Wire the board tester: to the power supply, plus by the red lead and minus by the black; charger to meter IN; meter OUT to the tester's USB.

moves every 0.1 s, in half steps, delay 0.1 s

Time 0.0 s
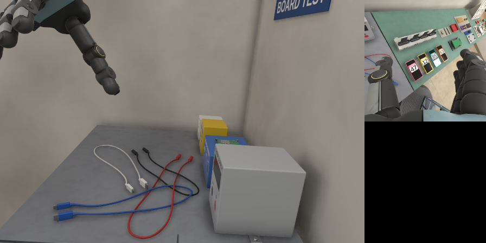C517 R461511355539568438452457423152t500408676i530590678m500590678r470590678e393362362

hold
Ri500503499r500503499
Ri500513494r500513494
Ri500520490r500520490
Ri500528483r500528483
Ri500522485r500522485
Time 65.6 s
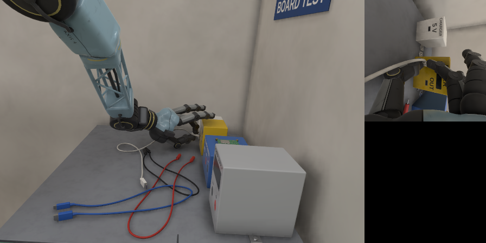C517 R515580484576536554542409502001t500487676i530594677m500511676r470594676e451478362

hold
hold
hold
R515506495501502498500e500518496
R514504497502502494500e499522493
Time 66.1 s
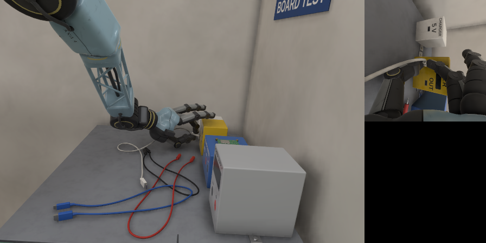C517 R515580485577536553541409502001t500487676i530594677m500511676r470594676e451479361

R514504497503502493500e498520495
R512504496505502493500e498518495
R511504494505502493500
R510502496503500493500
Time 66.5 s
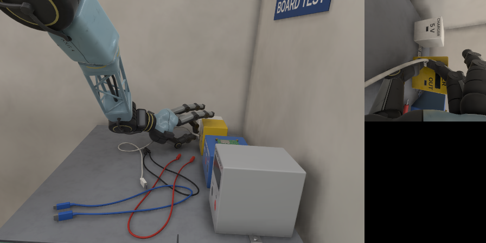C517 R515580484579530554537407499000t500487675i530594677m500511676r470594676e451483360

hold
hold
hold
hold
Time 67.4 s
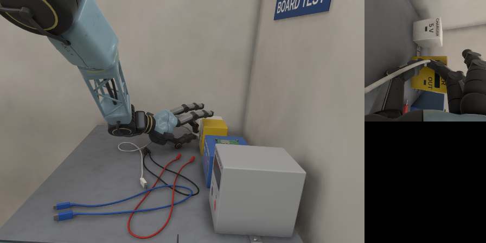C517 R515580484579528555535406499000t500488675i530594677m500511677r470594676e451483360

hold
R503502499
hold
hold
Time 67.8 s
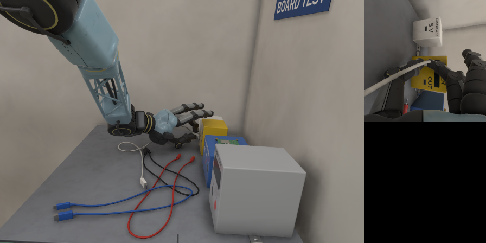C517 R515580484579528554535406499000t500488675i530594677m500511677r470594676e451483360

R501500498
R499500497
R496500499m500468483
R494500498t500514494m500475488r500499501
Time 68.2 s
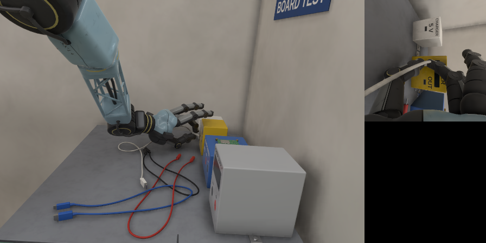C517 R515579484579528554535406499000t500488675i530594677m500511677r470594676e451483360

Rt500509496i500498501m500483493r500498501
Rt500508497i500499500m500484494r500499501
hold
Ri500501499
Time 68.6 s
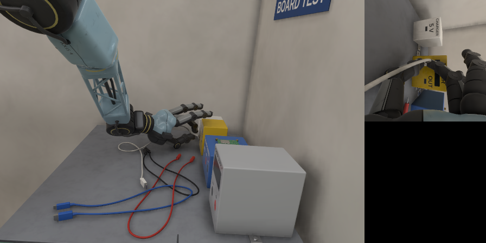C517 R514580484579528554535406499001t500487676i530593677m500511678r470594677e451483360

hold
hold
R500496500
hold
R500496500
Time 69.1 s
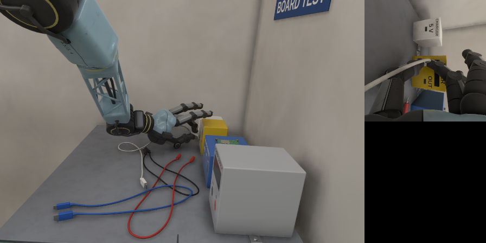C517 R514579484579528554535406499001t500486676i530594676m500511678r470594677e451483360

hold
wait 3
R502500501
hold
hold
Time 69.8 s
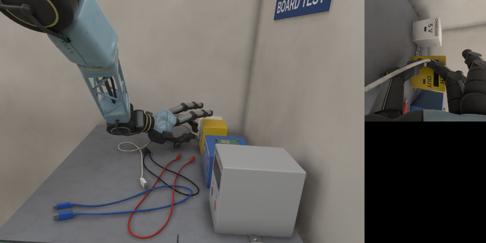C517 R515579484579528554535406499001t500486676i530594676m500511678r470594677e451482360

R500500500m500483492r500501499
R503500499
hold
hold
R502498501
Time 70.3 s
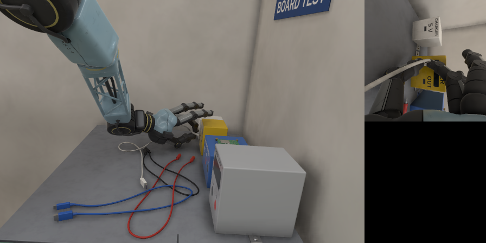C517 R515579484579528554535406499001t500486676i530594676m500511678r470594676e451482360

hold
R502500501
R503500499
R500500500t500510496i500501500m500482491
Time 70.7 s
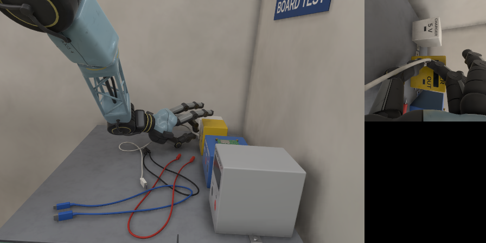C517 R515579484579528554535406499001t500486676i530594676m500511678r470594676e451482360

Rt500511495m500480490
hold
hold
hold
hold
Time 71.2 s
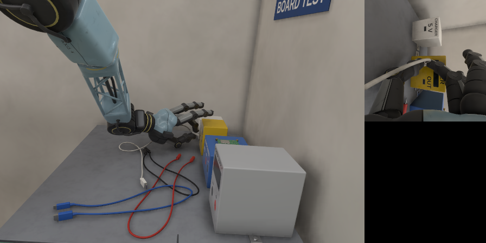C517 R515579484579528554535406499001t500486676i530595676m500511677r470594676e451482360

Rt500509497i500499500m500483493
R498500499
R498504499m500483492
hold
R502504501
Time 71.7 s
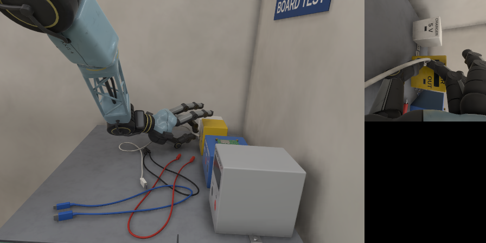C517 R515579484579528554535406499001t500486676i530594676m500510678r470594676e451483360

hold
Rt500511496i500501500m500482492
Rt500513495m500479490
Rt500515494m500476488
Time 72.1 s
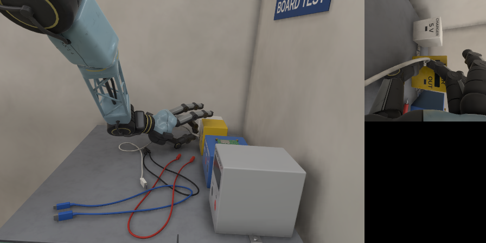C517 R515580484579528554535406499001t500486676i530595676m500510678r470594676e451483360

Rt500517492m500473485
Rt500518491m500470483
Rt500520490m500468481
Rt500515493i500499501m500474486r500499501
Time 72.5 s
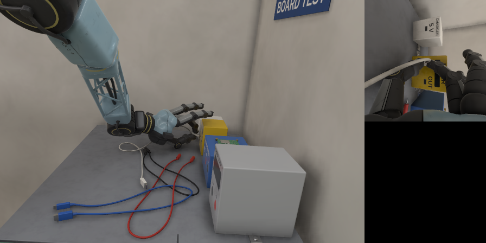C517 R515580484579528554535406499000t500487676i530595676m500510677r470594676e451483360

Rt500509497i500497501m500482492r500498501
Rt500508497i500498501m500483492r500499501
R502498501t500511496i500499500m500480490
Rt500513494i500501499m500477488r500501500
Rt500515493i500502499m500474486
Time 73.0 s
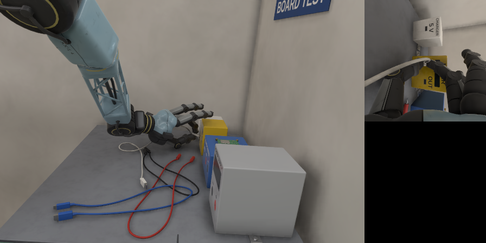C517 R515579484579528554535406499001t500486676i530593677m500510677r470594677e451483360

Rt500514494i500501500m500476488
Rt500512495m500479489r500499500
Rt500509497m500483492
hold
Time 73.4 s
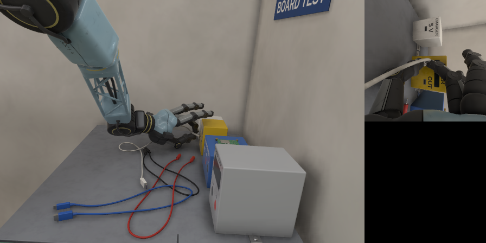C517 R515579484579528554535406499001t500486676i530594677m500510677r470593677e451483360

Rt500511496m500480490r500501499
Rt500514494m500477488
Rt500516493i500501500m500475486
Rt500521490i500502499m500467480r500502499
R498500499t500532482i500503498m500453466r500504499
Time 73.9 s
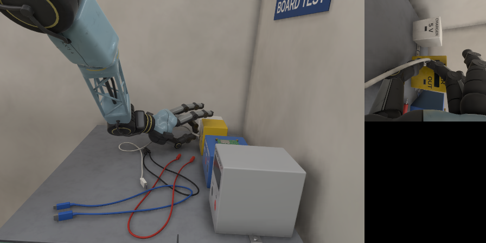C517 R515579484579528554535406499000t500486676i530595677m500510677r470594676e451483360

R496500500t500535479i500501499m500450460r500502500
Rt500530484i500496501m500455468r500496502
R499502504t500524488i500491504m500461475r500492503
Rt500519491m500468481
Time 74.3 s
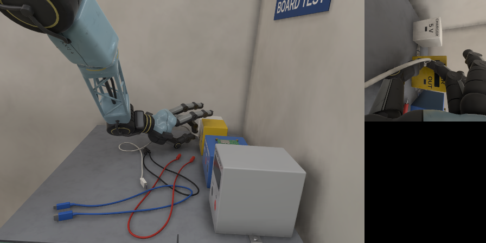C517 R515580484579528554535406499000t500487676i530592677m500510677r470593677e451483360

Rt500517492i500498501m500471483r500497501
Ri500503499r500501500
Ri500504498r500503499
hold
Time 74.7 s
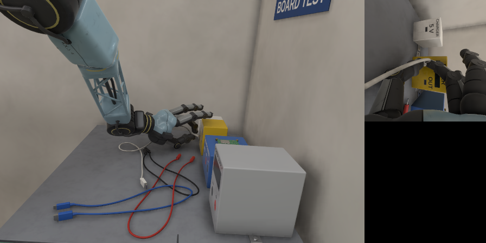C517 R515580484579528554535406499000t500486676i530591678m500510677r470592678e451483361

Ri500503499r500502499
hold
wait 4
R501498498507496499500
R501498498512494498500
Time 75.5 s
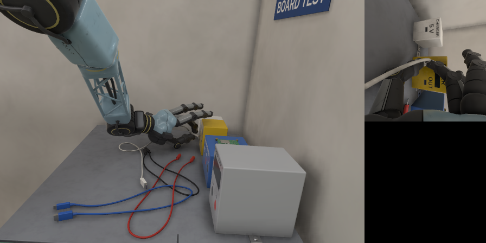C517 R515579485579528555534406498000t500486676i530594677m500510677r470593677e451484360

R501500496509494499500t500520491m500468481r500501500
hold
Rt500518492m500470483
hold
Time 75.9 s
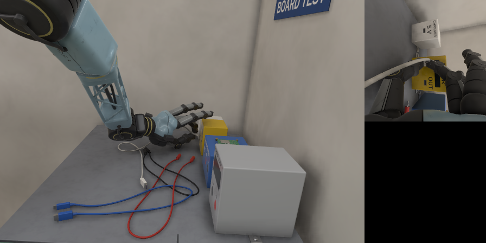C517 R515579484577524559534406494000t500486676i530594677m500510677r470595677e450486357

R500498500
hold
hold
R502500501
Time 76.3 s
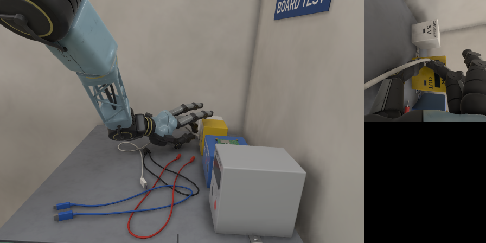C517 R515579484577524559534406494000t500486676i530594677m500510677r470595677e450486357

R504500500
R504500500
Rt500520491m500468481
Rt500523488m500463476
